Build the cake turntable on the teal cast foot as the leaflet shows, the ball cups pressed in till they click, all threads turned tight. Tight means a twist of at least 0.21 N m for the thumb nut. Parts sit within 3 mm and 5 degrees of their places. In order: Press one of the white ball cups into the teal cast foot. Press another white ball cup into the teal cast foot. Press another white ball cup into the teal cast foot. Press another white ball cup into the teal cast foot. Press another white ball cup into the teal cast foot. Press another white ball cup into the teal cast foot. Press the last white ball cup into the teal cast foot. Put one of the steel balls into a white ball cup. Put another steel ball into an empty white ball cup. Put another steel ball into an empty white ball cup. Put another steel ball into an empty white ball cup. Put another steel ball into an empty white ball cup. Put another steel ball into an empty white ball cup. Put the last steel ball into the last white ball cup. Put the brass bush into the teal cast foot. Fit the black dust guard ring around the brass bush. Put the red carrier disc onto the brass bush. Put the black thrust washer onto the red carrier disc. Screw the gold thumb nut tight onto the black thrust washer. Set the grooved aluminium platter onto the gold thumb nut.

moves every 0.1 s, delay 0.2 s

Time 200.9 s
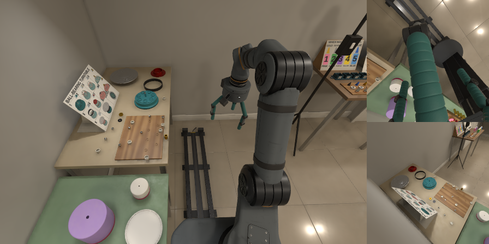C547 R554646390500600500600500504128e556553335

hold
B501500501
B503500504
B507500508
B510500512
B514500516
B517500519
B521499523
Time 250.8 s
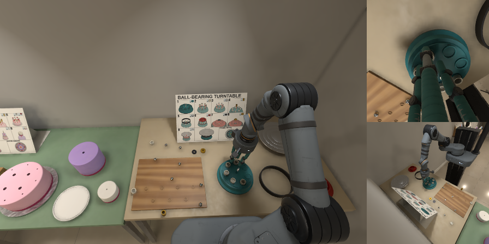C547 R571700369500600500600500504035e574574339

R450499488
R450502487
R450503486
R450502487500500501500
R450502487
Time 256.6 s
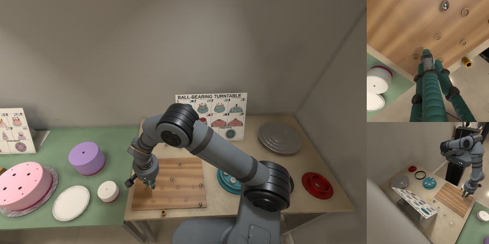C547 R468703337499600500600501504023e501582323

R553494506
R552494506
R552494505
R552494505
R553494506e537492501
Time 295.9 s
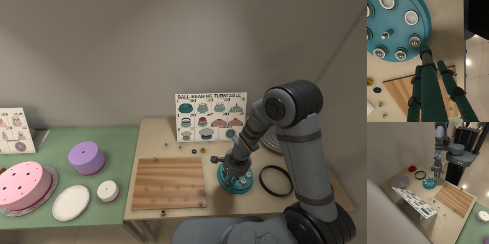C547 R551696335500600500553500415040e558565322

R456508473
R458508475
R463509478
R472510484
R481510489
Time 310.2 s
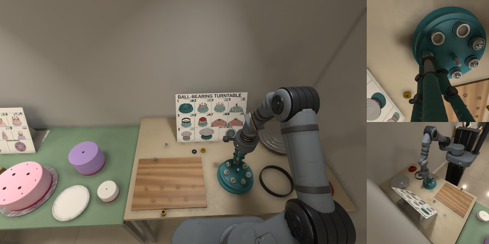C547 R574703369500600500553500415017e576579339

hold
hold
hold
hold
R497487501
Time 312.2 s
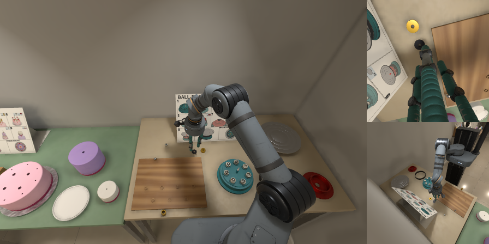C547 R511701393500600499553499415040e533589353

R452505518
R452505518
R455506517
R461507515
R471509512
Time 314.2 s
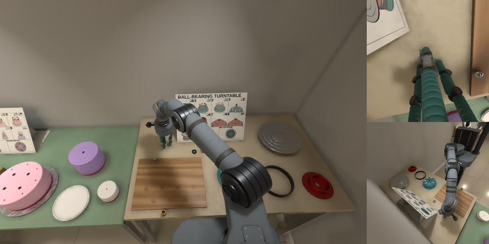C547 R476719406500600500553500415033e505617362

R500499500500500500479
hold
R500500500
hold
hold
hold
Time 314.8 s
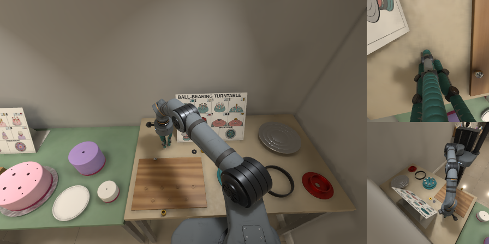C547 R476718406500600500553500415019e505616362

hold
R500500500500500500493
R500500500500500500504
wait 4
R502486499e505492498
R507472497
R522471491
R537478485
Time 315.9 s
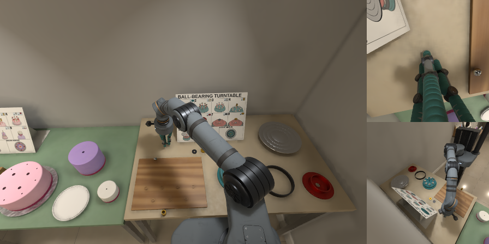C547 R477712405500600501553501415017e507611361

R546487481
R549491480
R550494479
R549494479
R549494480
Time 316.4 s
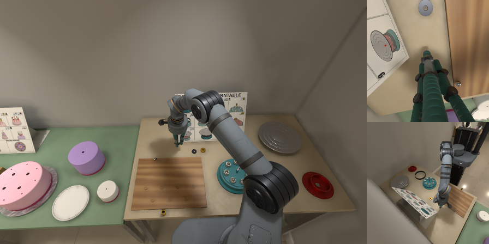C547 R498705397500600502553501415017e522598357

R549493480
R549493480
R549494480
R549494480
R549494480
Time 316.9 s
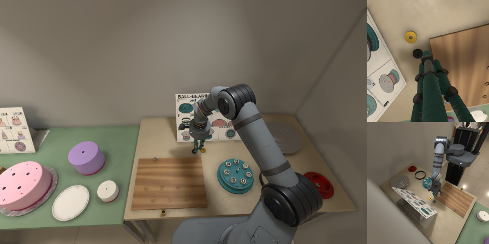C547 R528701385500600501553501415017e545584348

R549493480e534489484
R549493480
R549493480499500500500
R549494481
R549494481
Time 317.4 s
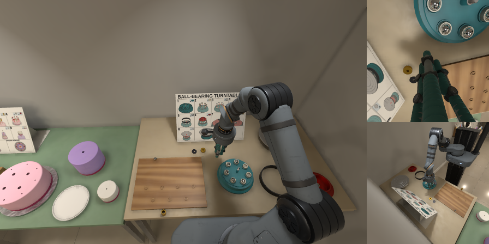C547 R554697375500600501553501415017e564577340

R548495480
R545497481
R540501484
R529508489
R517513493
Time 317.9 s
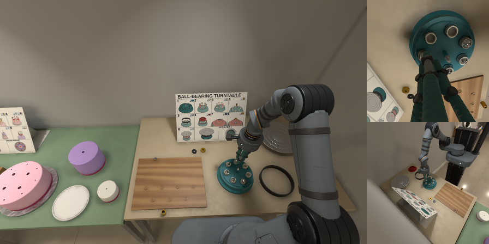C547 R577695366499600501553501415017e577573333

R507509497
R502503499
hold
hold
R500504500
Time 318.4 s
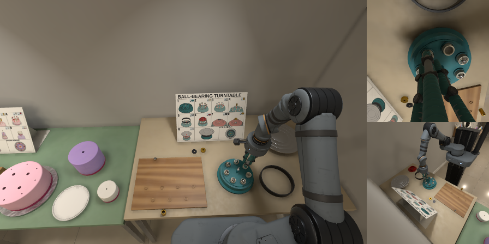C547 R584699363500600500553500415017e583575332

R500508500
R500508500
R500506500
hold
R500501500500500500513
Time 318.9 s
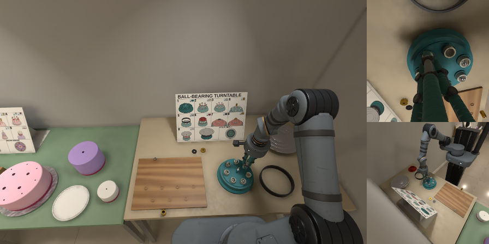C547 R584702363500600500553500415017e583577334

hold
hold
hold
hold
hold
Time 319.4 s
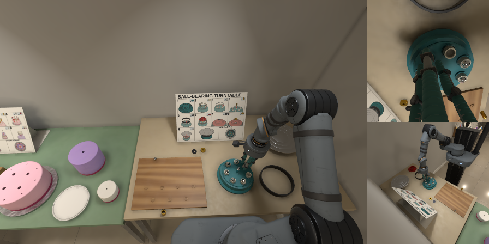C547 R584703363500600500553500415031e583577334

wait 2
R499486500
R495473501500500500509
R481471502
R466478504e479488492
R455490507
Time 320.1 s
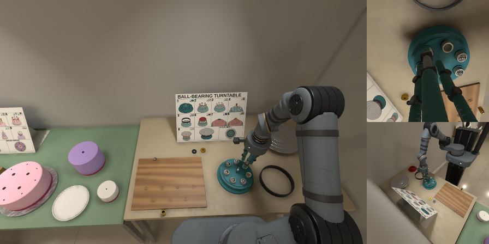C547 R580694364500600501553501415037e581571331

R450500508
R449505507
R449505507
R449504507
R449504507
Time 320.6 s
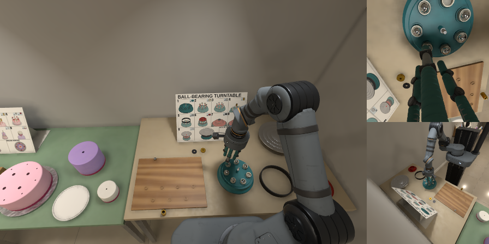C547 R557693366500600500553500415040e568571332

R449505507
R449505507
R449505507
R450504507
R450504507
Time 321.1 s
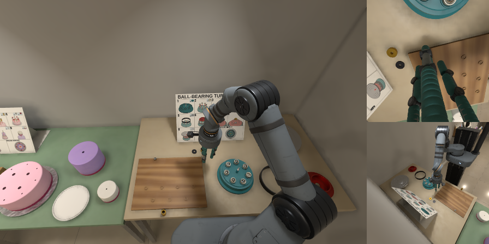C547 R529695370500600500553500415040e549575337

R450505507e468514506
R449505508e469515504
R449504507
R450504507
R450505508
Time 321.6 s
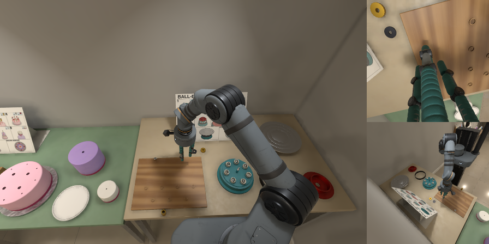C547 R499697374500600500553499415040e527583342

R449505508
R450505507
R454505506
R460507506
R470509505
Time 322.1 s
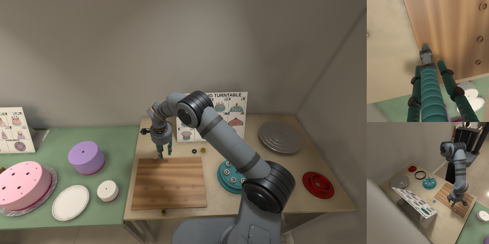C547 R475700377501600499553499415040e511590345

R480510503
R490506502
R497502501
hold
hold
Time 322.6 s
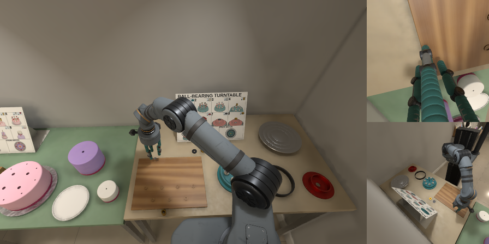C547 R463703379500600500553499415040e500597347

R500509500500500500493
R500518499
R500522499
R501520500
R500516500
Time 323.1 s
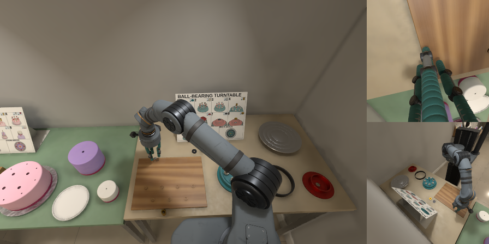C547 R463708379500600500553500415033e499600347

R500511500
R500506500
hold
hold
R500500500500500501479
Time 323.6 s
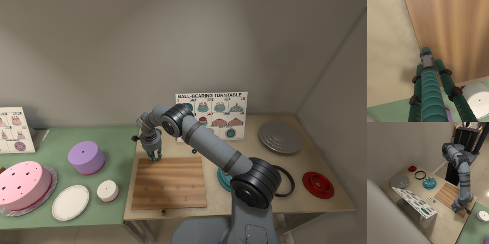C547 R463715379500600500553500415033e498605348

hold
R500500501500500500500
hold
hold
hold
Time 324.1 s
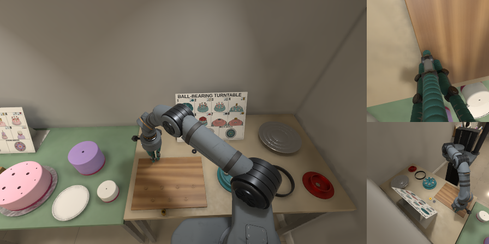C547 R463715379500600500553500415018e498605348

hold
R500500500500500500493
R500500500500500500504
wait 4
R500485500
R501469500e508479495
R503456499e510472494
R508454497
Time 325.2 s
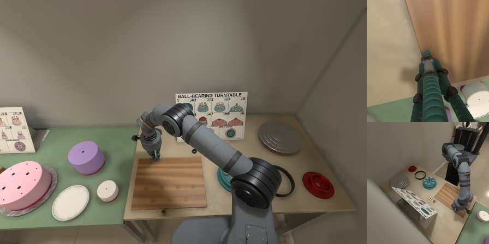C547 R463711379499600500553501415017e500601347

R523464494
R539477491
R549488488
R552495487
R552499487
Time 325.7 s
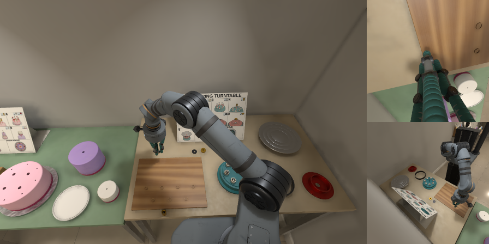C547 R472694377499600501553501415017e510588343

R551499487
R552499487
R553499487
R552499488
R551499488e534490489
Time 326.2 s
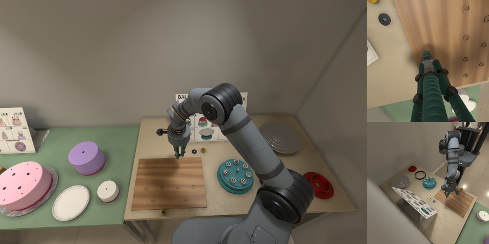C547 R503692370499600501553501415017e533576337

R551499487
R552498487
R552498488
R552499488
R552499488
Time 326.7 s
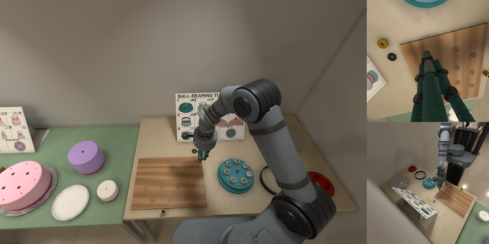C547 R528690364499600500553501415017e548570332

R552499488500500499500
R552499487
R552499487
R552500488
R550502488
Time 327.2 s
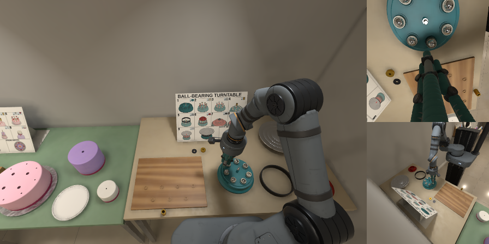C547 R557690357499600500553501415017e566566327

R545507489
R539513490e525509496
R525518495
R511520497
R502514500
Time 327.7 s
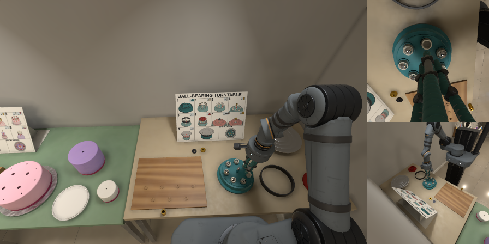C547 R584695351500600500553500415017e584570324

hold
hold
R500499499
R500501500
R500506500
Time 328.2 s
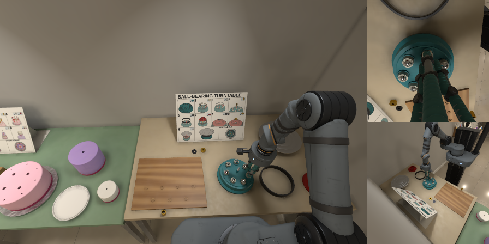C547 R585699351500600500553500415017e584572326

R500510500
R500508500
R500503500500500500513
hold
hold
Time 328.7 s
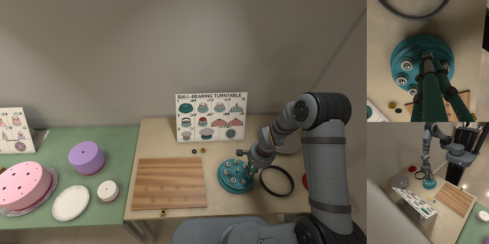C547 R585702351500600500553500415017e584574327

hold
hold
hold
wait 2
R499486500
R495473499500500500509
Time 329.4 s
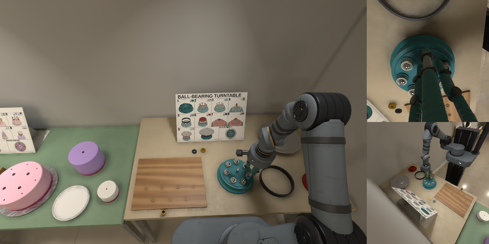C547 R585702351500600500553500415031e584574327

R482471493500498500500
R467479486500495500500
R457490483500493500500
R453500482499493500500
R452505481499493500500e466501497
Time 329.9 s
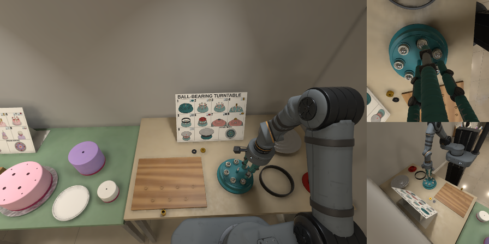C547 R578692348500600501556501417040e579565320

R451506482499493500500e465503495
R451505481499493501500
R451505481500493501500
R452506481500493501500
R452506481499493501500
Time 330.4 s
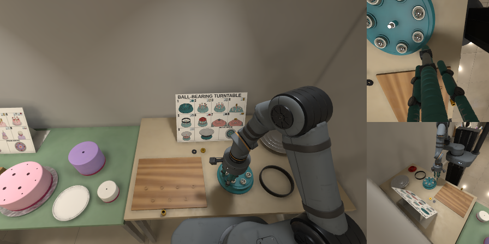C547 R549694337501600500567500426040e557565317

R451505481499493501500
R451505481500493501500
R451505481500493501500
R452505481499493501500
R452505481499494501500
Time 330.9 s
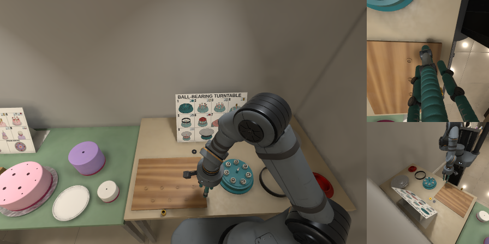C547 R526696327501600501576500435040e541568312

R452505482500493501500e464506494
R452505481500493501500e462506495
R452506482500493501500
R456506483500494500500
R462507484500494501500
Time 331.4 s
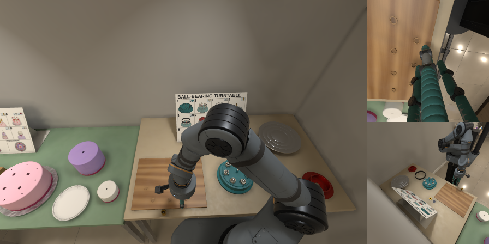C547 R500699317501600501584500445040e522571308

R471509488499496501500
R480510493499498501500
R490507497500499501500
hold
hold
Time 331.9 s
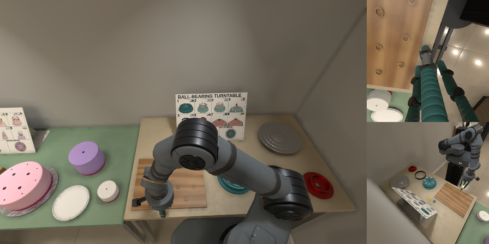C547 R482704309501600500588499452040e509578304

hold
R500510501500500500495
R500519501
R500523500
R500521500
